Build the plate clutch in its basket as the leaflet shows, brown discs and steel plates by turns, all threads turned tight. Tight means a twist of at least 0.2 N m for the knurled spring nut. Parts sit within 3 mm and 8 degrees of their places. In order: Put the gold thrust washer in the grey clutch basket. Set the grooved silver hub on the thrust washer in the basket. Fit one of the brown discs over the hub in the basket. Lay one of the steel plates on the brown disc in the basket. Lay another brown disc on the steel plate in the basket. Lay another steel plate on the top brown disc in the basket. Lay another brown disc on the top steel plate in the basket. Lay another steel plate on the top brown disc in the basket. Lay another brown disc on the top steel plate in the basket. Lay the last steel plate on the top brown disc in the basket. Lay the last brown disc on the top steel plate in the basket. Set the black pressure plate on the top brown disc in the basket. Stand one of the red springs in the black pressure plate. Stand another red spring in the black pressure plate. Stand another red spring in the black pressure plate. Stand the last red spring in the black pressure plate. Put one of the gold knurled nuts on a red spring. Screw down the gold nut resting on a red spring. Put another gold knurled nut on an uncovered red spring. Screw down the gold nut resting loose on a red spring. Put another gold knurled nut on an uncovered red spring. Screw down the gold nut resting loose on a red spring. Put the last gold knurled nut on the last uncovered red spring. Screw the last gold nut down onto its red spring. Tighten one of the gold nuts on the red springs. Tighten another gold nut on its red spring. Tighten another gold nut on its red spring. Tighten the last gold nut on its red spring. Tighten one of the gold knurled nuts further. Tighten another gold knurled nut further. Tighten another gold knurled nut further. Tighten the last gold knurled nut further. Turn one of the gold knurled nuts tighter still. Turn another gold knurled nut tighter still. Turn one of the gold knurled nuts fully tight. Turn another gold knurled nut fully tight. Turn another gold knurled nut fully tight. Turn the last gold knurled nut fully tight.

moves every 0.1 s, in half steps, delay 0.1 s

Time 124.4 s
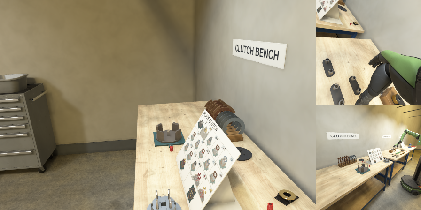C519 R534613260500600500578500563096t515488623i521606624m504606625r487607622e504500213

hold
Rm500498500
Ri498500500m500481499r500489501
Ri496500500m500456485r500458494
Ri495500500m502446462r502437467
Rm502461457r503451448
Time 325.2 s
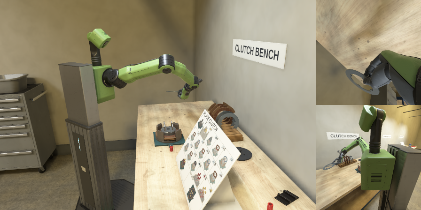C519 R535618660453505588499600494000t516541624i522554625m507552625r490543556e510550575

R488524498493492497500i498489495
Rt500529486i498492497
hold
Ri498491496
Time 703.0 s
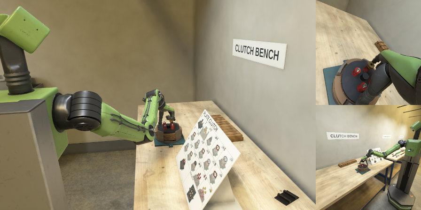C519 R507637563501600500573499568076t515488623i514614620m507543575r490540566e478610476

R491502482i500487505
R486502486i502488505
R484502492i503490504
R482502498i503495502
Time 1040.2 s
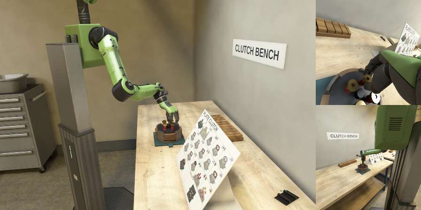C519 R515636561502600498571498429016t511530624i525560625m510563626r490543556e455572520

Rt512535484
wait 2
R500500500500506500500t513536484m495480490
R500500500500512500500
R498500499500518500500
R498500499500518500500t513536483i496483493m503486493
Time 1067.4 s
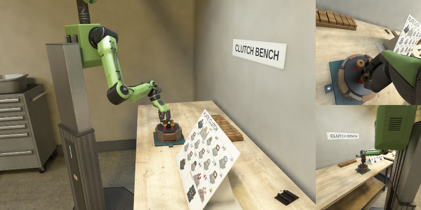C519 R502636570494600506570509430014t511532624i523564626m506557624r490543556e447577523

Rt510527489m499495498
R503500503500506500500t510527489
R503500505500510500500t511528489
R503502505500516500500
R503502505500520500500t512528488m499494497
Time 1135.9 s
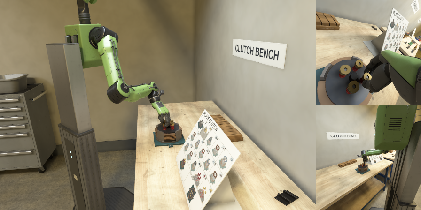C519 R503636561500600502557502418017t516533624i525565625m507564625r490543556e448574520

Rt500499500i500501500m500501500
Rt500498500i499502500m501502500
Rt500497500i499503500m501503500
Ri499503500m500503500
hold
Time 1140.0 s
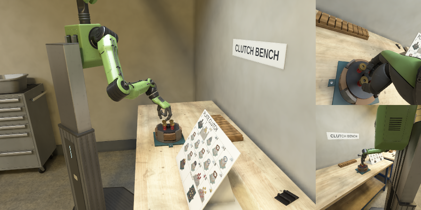C519 R503631571495600503589506455026t515526624i524567626m506567625r490540566e449570516

R500524502503502503500
R500522500
R500512500
Ri500501500
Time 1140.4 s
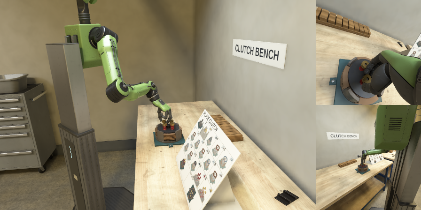C519 R503636572493600504588508454025t515526624i524566626m506567625r490540566e448572517

hold
Rt500504500i500495500m500495500
hold
Rt500504500i500495500m500495500
R498502500t500506499i499497499m500498499
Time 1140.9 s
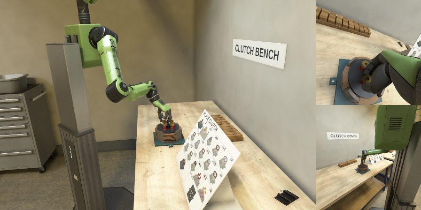C519 R503636572493600504588508454021t515528625i524563626m507565626r490540566e448572517

Rt501517495i499493497m499493497r500501498
Rt503526490i498488495m499488494r500500497
Rt503527489i498487495m499487494
Rt502527489i498486495m500486494r500500497
Rt502526490r500500497
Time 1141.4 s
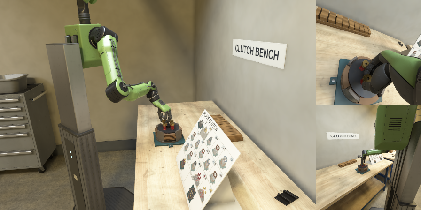C519 R503636572493600505588509454017t516530624i524562625m506563625r490540563e447572517

hold
Rt502527490r500501497
R497500503t503532486i497485494m499484493
R491500504500500502500r500501497
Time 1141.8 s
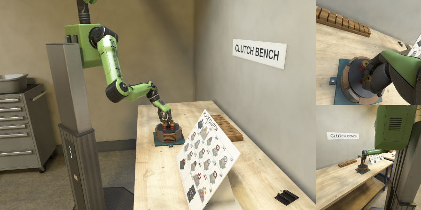C519 R503636572493600504588509454017t516530624i525561625m507563625r490541559e447572517

R489502505t503533485i496483494m499483492
Rm499481491r500501498
R490500502i496482493
Rr500501499
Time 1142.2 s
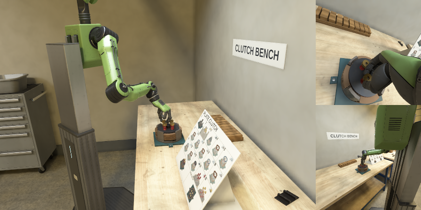C519 R502636572492600505588509454017t515532623i525562625m507565625r490542557e447572518

hold
hold
R492502502500506502500
R492502502500512502500
R490502502500514502500
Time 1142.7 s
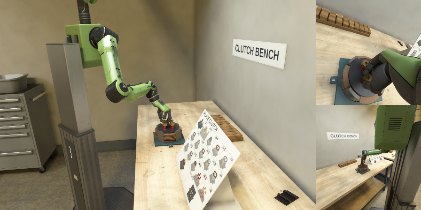C519 R502636572492600505588509453016t515532623i526562625m508565625r490543556e447573518

R488502503500510502500
R488502503500506502500
hold
Rt505530487m498479491
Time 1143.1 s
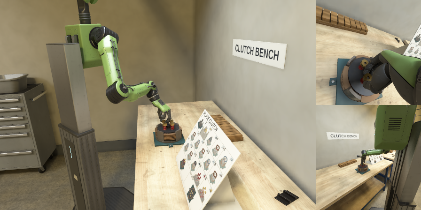C519 R502636572492600506584510447016t515533623i526562625m507566625r490543556e447574519

hold
R490502502500502502500
R492502502500506502500
R492502502500512502500t505530486i494481492m499479490
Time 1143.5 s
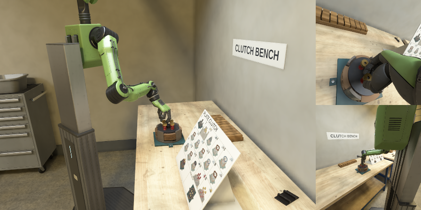C519 R502636572492600506584510446016t515533623i526562625m506566625r490543556e447574519

R490502502500514502500
R488502503500512502500
R488502501500508502500
hold
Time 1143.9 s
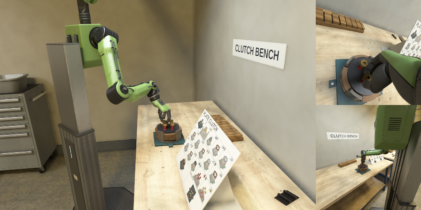C519 R502636572492599506579510440016t516533623i524563625m505565625r490543556e447576521

hold
R490502502500506502500
R492502500500512502500
R490502500500514502500
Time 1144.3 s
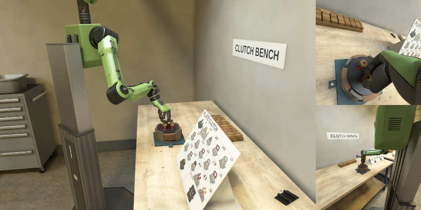C519 R502636572492599507578510438016t517533623i524564625m505565625r490543556e447576522

R488502501500512502500
R488502501500508502500t502530487i496478492
hold
hold
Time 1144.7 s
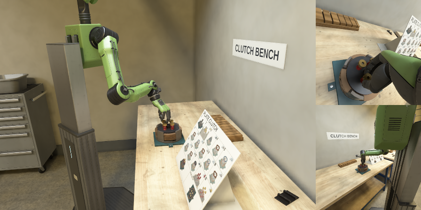C519 R502636572493599507573510432016t517533623i524564625m505564625r490543556e447577523

R490502502500506502500
R492502502500512502500
R488502503499514502500t501529486i496478491m500480491
R486502501499512502500
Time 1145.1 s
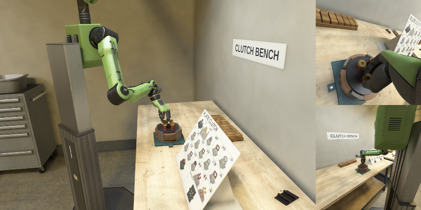C519 R502636572493599508570510429016t517533624i524564626m505565625r490543556e447578524

R484502502500508502500
hold
R486502501500502502500
hold
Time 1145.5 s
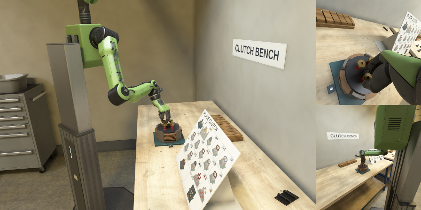C519 R502636572493599508566510426016t516533623i525563625m506565625r490543556e447579525

hold
R496498501500500500500
hold
hold
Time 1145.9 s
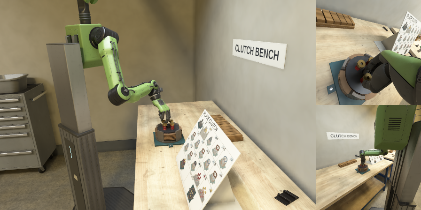C519 R502636572493600507566510426016t516532623i525562625m506565625r490543556e447579525

hold
R498498500500500500500
Rt501531486m500481491
hold
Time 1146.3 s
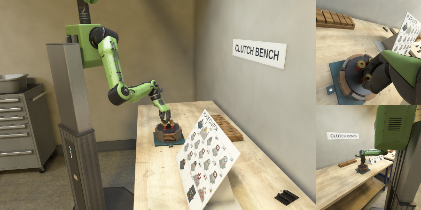C519 R503636572493600507567510426016t516531624i525561625m506563625r490543556e447579525

hold
R498500500500500500500i496482493m498482492
hold
hold
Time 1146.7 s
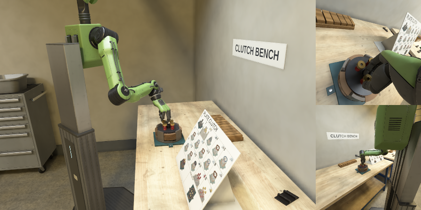C519 R503636572494600507567509426017t515530624i524560625m508564625r490543556e448578525

hold
Rt503533486
Rt501519494i498490497m498490496
Rt500502500i500499500m500499500
Rt500499500i500501500m501501500
Rt500498500i500502500m501502500
R498500500t500497499i500503499m500503499
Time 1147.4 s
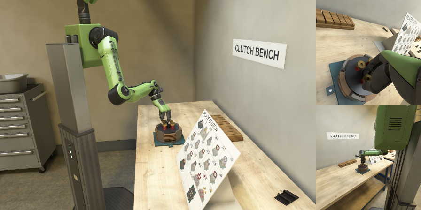C519 R503636572494600507567509426020t515529624i525562626m508565625r490543556e448578526

Rm500503500
Ri499502500m500502500
Rt500499500m500499500
Rm500499500
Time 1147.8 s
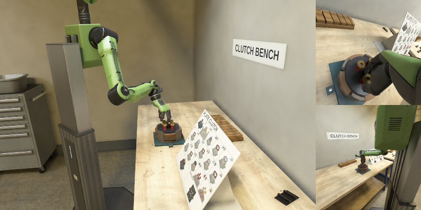C519 R503636572494600507567509426027t515526623i524566625m508569625r490543556e448579525

Ri500501500m499499500r500499504
Rt500500501r500498506
Ri500501500m499500500r500498507
Rm499500500r500499505
R500500500500498500500r500500504
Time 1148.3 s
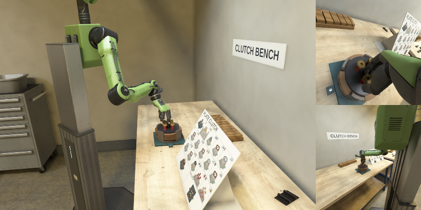C519 R503636572494600507567509426027t515525624i524567625m507568625r490541562e448579525

R500502498500494500500
R501502498500486500500
R501500498500474500500
R500500500500466500500
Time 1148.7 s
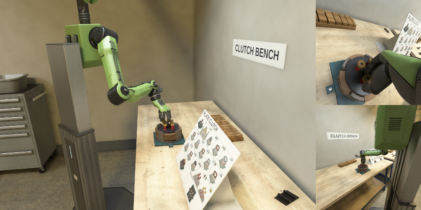C519 R503636571493600506570509429027t515525624i524567625m507568625r490541566e447578524

R498500500500464498500
R499500502501468498500
R499500502501476498500
R500500502500484500500
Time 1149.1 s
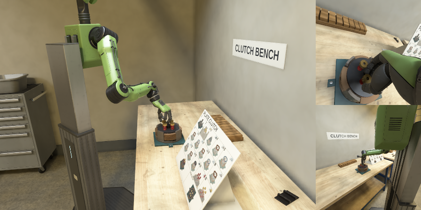C519 R503636571492600505585509448027t515526624i524567625m507568625r490541566e447573519

R501500504500492500500
hold
hold
Rt500506500i500496500m500495500
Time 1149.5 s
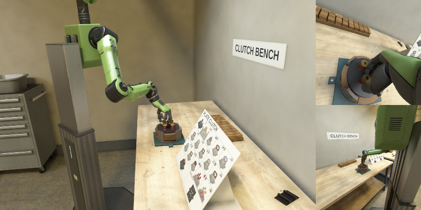C519 R503636571493600504589508454027t515526624i523567625m507568625r490541566e447572517

hold
Rt500505500i500496500m500495500
Rt501505499i500499500m500499500
Rt502516495i499494498m499494497r500500498
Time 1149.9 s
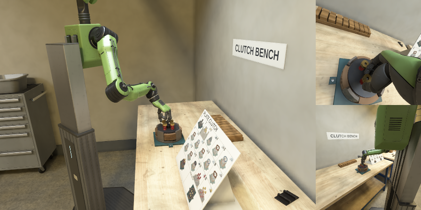C519 R503636571493600504589509455020t514529625i524564626m506564626r490541566e447572517

Rt504525491i499489496m499489495r500500497
Rt504528489i498487495m499488494
Rt504528489i498486496m500487495r500500497
Ri498487496r500500497
Rm500488495
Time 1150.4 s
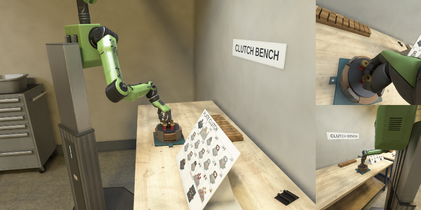C519 R503636571493600504589509455017t515531624i524563625m506562625r490541562e447572517

Rt503528489r500501497
hold
hold
Rt503527489r500501498
hold
